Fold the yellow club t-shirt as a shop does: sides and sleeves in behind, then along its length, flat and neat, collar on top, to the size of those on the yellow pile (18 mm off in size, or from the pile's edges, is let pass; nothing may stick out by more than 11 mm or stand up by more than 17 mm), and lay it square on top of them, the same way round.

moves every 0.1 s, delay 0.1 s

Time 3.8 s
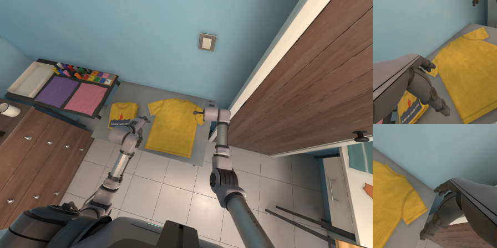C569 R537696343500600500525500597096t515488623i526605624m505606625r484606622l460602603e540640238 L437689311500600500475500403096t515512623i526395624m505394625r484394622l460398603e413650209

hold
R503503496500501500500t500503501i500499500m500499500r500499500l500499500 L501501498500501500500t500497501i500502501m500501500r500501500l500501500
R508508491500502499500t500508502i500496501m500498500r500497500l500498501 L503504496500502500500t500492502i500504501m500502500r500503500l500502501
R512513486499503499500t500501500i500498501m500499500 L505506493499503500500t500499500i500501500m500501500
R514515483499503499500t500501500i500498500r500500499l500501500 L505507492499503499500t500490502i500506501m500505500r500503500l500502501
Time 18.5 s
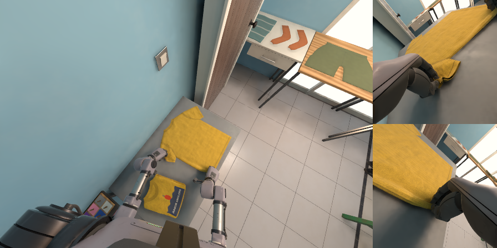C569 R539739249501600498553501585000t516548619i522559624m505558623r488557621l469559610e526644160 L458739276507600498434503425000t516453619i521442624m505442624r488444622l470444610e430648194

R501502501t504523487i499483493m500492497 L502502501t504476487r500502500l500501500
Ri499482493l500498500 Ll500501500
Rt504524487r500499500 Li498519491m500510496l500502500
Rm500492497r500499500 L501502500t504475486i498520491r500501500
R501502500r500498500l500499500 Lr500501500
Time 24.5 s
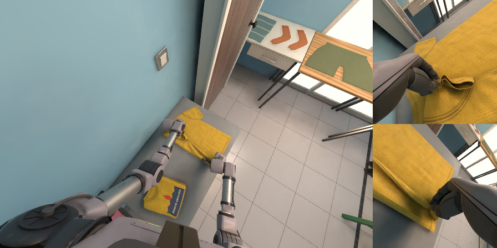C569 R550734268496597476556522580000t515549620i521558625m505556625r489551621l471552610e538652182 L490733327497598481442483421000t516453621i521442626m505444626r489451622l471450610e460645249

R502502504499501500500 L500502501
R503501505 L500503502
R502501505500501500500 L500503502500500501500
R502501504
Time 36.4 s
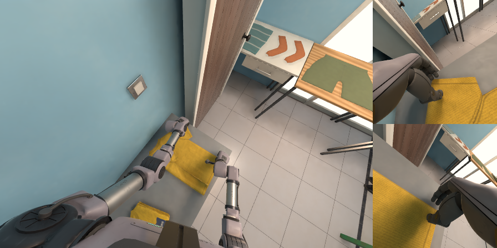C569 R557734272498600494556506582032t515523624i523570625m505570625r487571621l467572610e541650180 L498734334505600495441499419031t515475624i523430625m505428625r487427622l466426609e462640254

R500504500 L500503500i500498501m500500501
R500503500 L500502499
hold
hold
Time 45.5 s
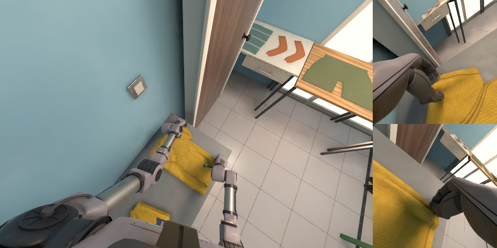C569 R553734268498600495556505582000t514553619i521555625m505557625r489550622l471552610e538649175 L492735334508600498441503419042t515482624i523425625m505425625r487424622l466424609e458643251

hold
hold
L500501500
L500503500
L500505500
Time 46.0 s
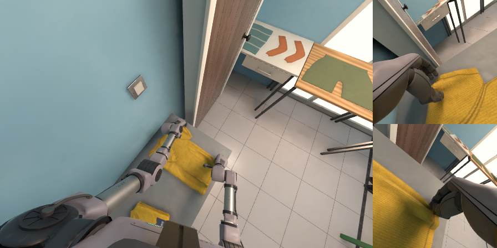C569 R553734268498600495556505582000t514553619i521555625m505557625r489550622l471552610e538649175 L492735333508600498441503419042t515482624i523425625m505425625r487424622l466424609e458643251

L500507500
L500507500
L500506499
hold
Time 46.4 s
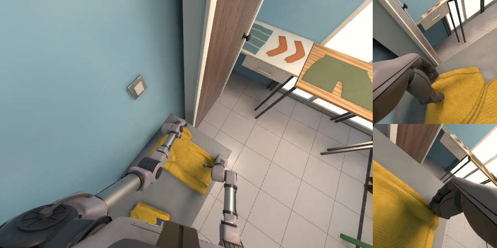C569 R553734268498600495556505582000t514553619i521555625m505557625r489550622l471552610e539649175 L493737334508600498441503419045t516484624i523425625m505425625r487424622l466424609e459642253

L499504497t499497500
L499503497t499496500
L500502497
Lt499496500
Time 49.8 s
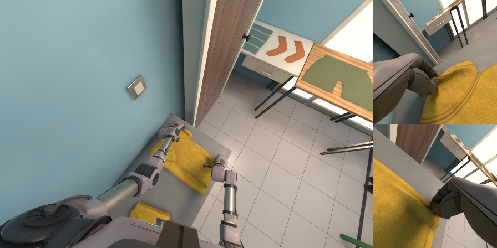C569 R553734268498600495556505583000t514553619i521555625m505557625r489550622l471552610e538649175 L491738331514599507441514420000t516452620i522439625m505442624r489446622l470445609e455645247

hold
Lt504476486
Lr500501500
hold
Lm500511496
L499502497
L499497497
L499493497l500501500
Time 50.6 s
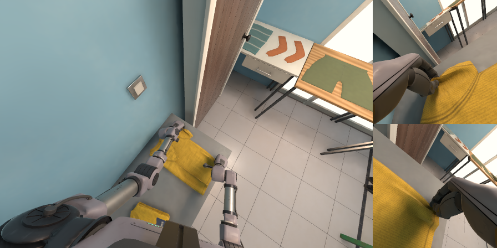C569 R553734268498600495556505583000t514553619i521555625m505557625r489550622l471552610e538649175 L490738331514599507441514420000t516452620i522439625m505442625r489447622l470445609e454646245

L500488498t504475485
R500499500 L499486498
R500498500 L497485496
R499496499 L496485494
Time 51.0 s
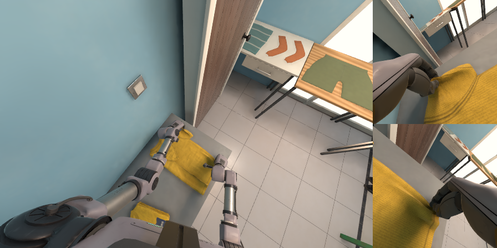C569 R553734268498600495556505583000t514553619i521555625m505557625r489550622l471552610e538649175 L490732330514599507441514420000t516452620i522439625m505442625r489447622l471446609e454647240

R499495499 L495484493i498524490
R499495498 L495484492499500499500
R499495497501500500500 L494484491
R498494497501500499500 L492484489499501500500m500511495r500501500
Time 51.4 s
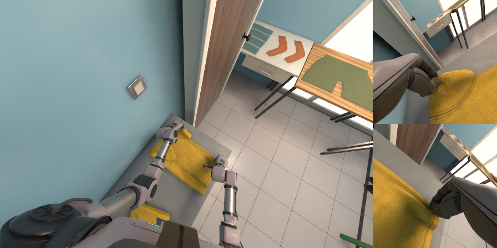C569 R553732267498600495556505582000t514553619i521555625m505557625r489550622l471552610e538649173 L488725327515599506441514420000t516452620i522440626m505443625r489447622l471446609e452649232

R498494496501500499500 L490484486499501500500t504474485
R496494495501500499500 L489485485499501499500
R496494494 L489486484499501499500
R495494493502500499500 L488487482499501499500l500501500
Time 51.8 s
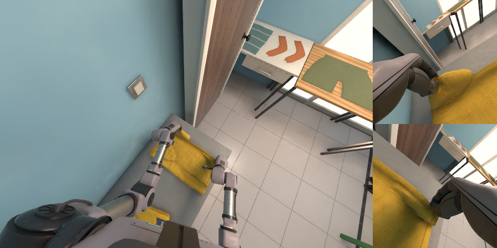C569 R552729265500600497556503583000t514553619i521555625m505557625r489550622l471552610e535648170 L484719321515599505440513421000t516452620i522439626m505443625r489448622l471446609e449650223

R495495492 L488488480499501499500
R494496490502500499500 L487491479498501499500
R494495490503500499500 L486493479498501499500
R493496489503500499500 L485494479
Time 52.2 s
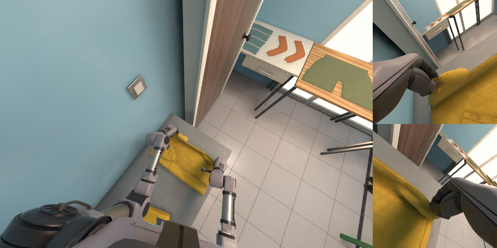C569 R550727262501600499556500583000t514553619i521555625m505557625r489550622l471552610e533646166 L479714313516599503440512421000t516452620i522439626m505443625r489448622l471447609e445651217

R493498489502499498500 L485497477
R493499489502499498500 L485499478501500500500
R493499489503500499500 L486501479502500500500
R492500488503500499500 L486503479
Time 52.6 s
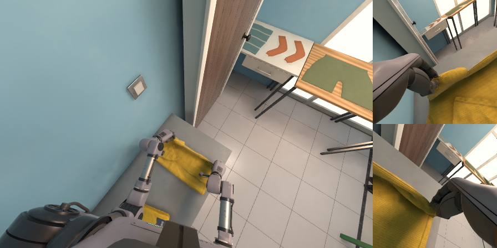C569 R546726257503600504556495583000t514553618i521554625m505556624r489550622l471552610e528643159 L471713303517599503439513422000t516452620i522439626m505443625r489448622l471447609e438649204

R493501489502500499500m500491496 L487506480501499500500
R493502490502500499500t501487506i500501501m500502501l500498500 L488507482
R496502493t501490506i500498501m500498501r500497500l501497500 L492507487501500500500
Ri500496500m500497501r500501500l500501500
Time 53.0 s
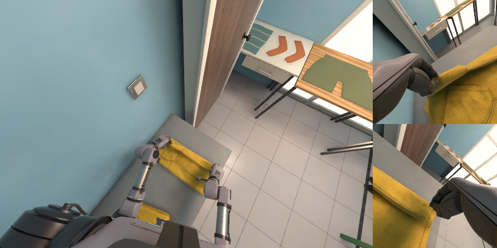C569 R544726253505600507555492583000t514552619i521555625m505555624r489550622l471551610e525641157 L467715295517598505440514421000t516452620i522439626m505443625r489448622l471447609e434648198

Rm500495500r500501500
R500500501t502505498i499493497m500498499
Rt501504498i500495498
R500500500t501504499
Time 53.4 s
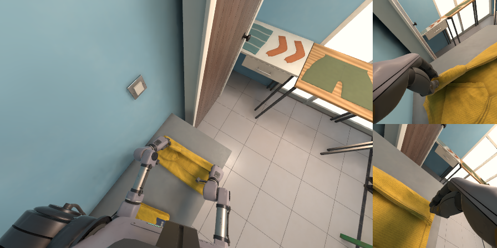C569 R543726252505600507555491583000t514544624i521553626m505553625r489551622l471552610e524641156 L466716294517598506440515421000t516452620i522439626m505443625r489448622l471447609e433648197

hold
hold
hold
hold
Ri500496499
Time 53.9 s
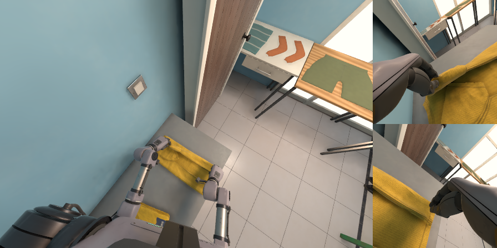C569 R543726252505600507555491583000t514544624i521553626m505553625r489551622l471552610e524641156 L466716294517598506440515421000t516452620i522439626m505443625r489448622l471447609e433648197

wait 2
Rt501503499
Rt501502499i500497499r500501500 L499501499
Rt501498499i500500499m500501500r500503500l499502500 L498503497
Rt500495500i500502500m500502500r500504500l499505500 L497505495501500500500
Rt500492500i501506500m500505500r499507500l499507500 L496507494
R500501501499500501500t500495500i500503500m500502500r500503500l499504500 L495508493501500500500
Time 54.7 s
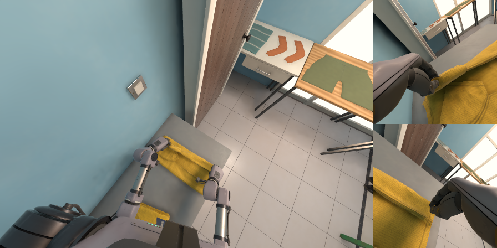C569 R543726252505600507555491583000t514542624i521554626m505554625r489553622l470554610e524641156 L465717293517598506440515421000t516452620i522439626m505443625r489448622l471447609e432647196

Rt500494501i501505500m500504501r500505500l499505500 L495509493
R501500501t501498501i500502500l499502500 L495511492501500500500
R501500500499500500500t501495500i501505499m500505500r499506500l499505500 L495512492
Rt501498500i500502500m500503500r500503500l500502500 L495512493501500499500
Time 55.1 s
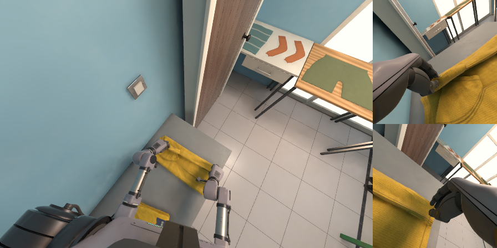C569 R543727253504600506555492583009t514535624i521559626m505559626r488559622l469560610e525641156 L463721290517598508440516422000t516452620i522439626m505443625r489448622l471447609e430647195

R500500501499500501500t500495500i500505500m500505500r500505500l499505500 L496512494
R500501501t500498500i500502500m500501500r500501500l500501500 L496513495
Rt500496500i500504500m500504500r500504500l499504500 L496513495
Rt500498500i500502500m500502500r500501500l500502500 L497511496
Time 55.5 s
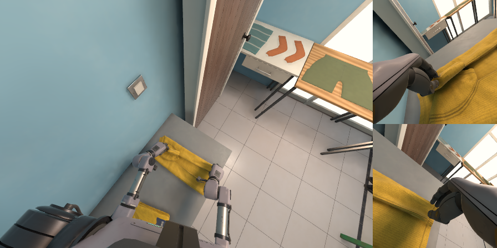C569 R544727253503600505556494583017t515531624i522563625m505563626r488564622l468565610e526641157 L461726287518598508440518422000t516452620i522439626m505443625r489448622l471447609e428646194

R499500501499500500500t500495500i500505500m500505500r500505500l499505500 L497510496
Rt500494500i501506500m500505500r500505500l499505500 L499507498
hold
hold
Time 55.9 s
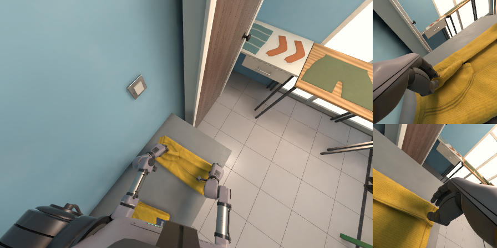C569 R543727253503600504556495583027t515526624i522568625m505568625r487568622l467569610e526642157 L460730286518598508440518422000t516452620i522439626m505443625r489448622l471447609e427646195

Rm500501500r500501500
L500500500
hold
L500502500500500501500
L500504500499499501500
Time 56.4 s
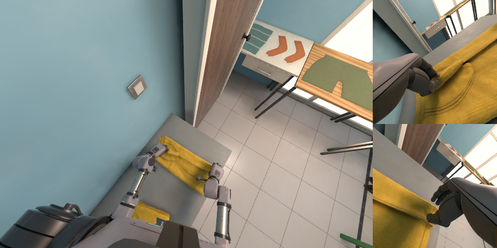C569 R543727253503600504556495583032t515523624i523571625m505570626r487570622l467571610e526642157 L460730286518598508440517422000t516452620i522439626m505443625r489448622l471447609e427646195

L500505499498499501500
L499504499498500502500
L499503499498500502500t504477487i498523491m500510495
L499501499497500502500t501489496i499516495m500507498r500498500l500498500
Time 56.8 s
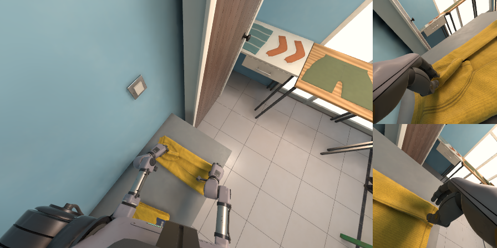C569 R543727253503600504556495583032t515523624i523571625m505570626r487570622l467571610e526642157 L460732285515599506440514421000t516452620i522439626m505443625r489448622l471447609e428647196

L499500499497500503500t500507502i500505498m500500499r499494500l499495500
L499500499497500503500t499513504i500501499m500498500r499493500l498493500
L500500498497500503500t499515504m500497500r499494500
L500500498497500503500t499514503i500497500m500496500r500495500l499495500
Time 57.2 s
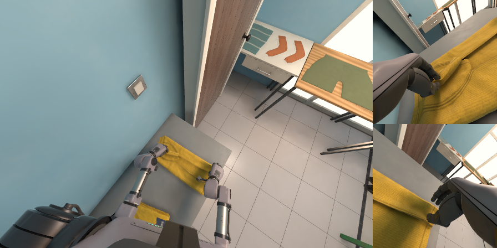C569 R543727253503600504556495583032t515523624i523571625m505570626r487570622l467571610e526642157 L459732285511599501440508420007t515463624i521441625m505441625r488441622l469441609e430647196

L500500497497500503500t500506501m500497500l499496500
L499500497497500502500t500503500i500496500m500496500r500496500l499496500
L499500497497500502500t500500499i500498500m500498500r500498500
L499500497497500503500t500503499i500496500m500496500r500496500l499496500
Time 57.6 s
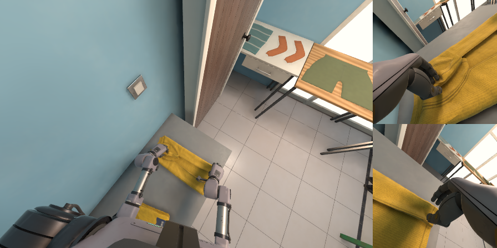C569 R543727253503600504556495583032t515523624i523571625m505570626r487570622l467571610e526642157 L459732283507600497440502420018t515470625i522437625m505437625r488437622l468436609e432647196

L500500497498500503500t500502500i500498500m500498500r500498500l500498500
L500501496498500503500t500505500i500495500m500495500r500495500l499495500
L499501495497500503500
L499500494497500502500
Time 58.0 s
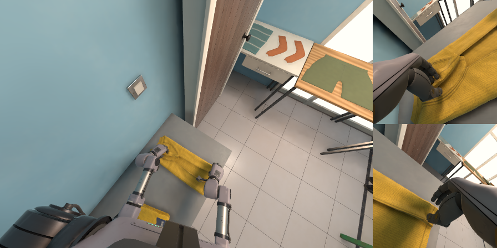C569 R543727253503600504556495583032t515523624i523571625m505570626r487570622l467571610e526642157 L458733281503600493440496420026t515474624i522433625m505432625r487432622l467431609e434647195

L499500493497500502500t500501500
L499500492497500502500
L499501491498500503500
L499501490498500503500
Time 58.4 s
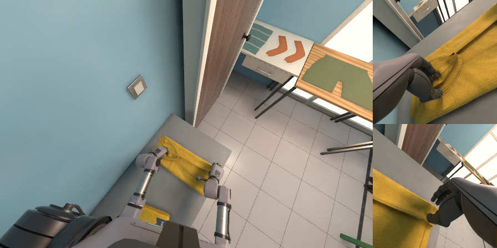C569 R543727253503600504556495583032t515523624i523571625m505570626r487570622l467571610e526642157 L458733278499599489440491420028t515475624i522432625m505431625r487431622l467430609e435646194

L499500490498500502500
L499500491498500502500
R500500500 L498500490497500502500
L498500489497500502500
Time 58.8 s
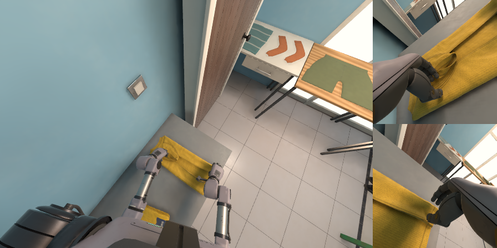C569 R543727253503600504556495583032t515523624i523571625m505570626r487570622l467571610e526642157 L457733274496599486441487421028t515475624i522432625m505431625r487431622l467430609e436646191

L497500490498500502500
L497500491
L497500492499500501500
L496500491
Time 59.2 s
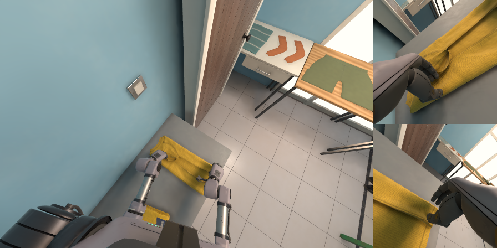C569 R543727253503600504556495583032t515523624i523571625m505570626r487570622l467571610e526642157 L455733270494599484441484421028t515475624i522432625m505431625r487431622l467430609e436644188

L496499491
L495499491
L495497492t500501500i500499500m500499500r500499500l500499500
L496493492
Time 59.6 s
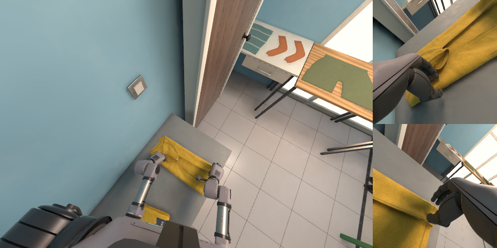C569 R543727253503600504556495583032t515523624i523571625m505570626r487570622l467571610e526642157 L454732266494598484441483421028t515475624i522432625m505431625r487431622l467430609e435643186

L496487492501501499500t500502500i500498500m500498500r500498500l500498500
L495482492502500499500m500499500l500499500
L496484494502500499500
L498492497
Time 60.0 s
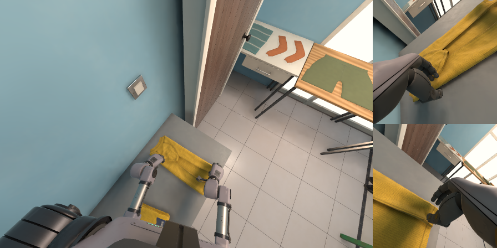C569 R543727253503600504556495583032t515523624i523571625m505570626r487570622l467571610e526642157 L452726263495599486441485421032t515477624i523430625m505430625r487430622l467429609e433641181

hold
hold
hold
L503500506501499499500t500499500r500502500l500502500
L506500511502499498500t501492499i500503500m500502500r500505500l501504500
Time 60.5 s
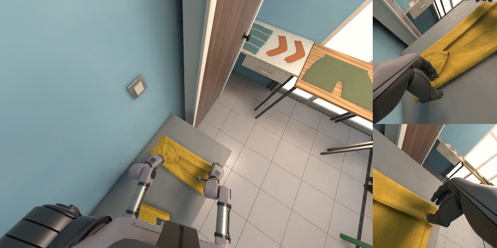C569 R543727253503600504556495583032t515523624i523571625m505570626r487570622l467571610e526642157 L452725263495599486440486421032t515477624i523430625m505430625r487429622l467429609e433640180

L508501514504499497500t500499500i500501500m500501500r500502500l500501500
L509501515505499496500t500497500i500504500m500504500r500504500l501503500
L509501517505499496500t500497500i500505500m500505500r500504500l501505500
L509502517505499496500t500497500m500505500r501506500
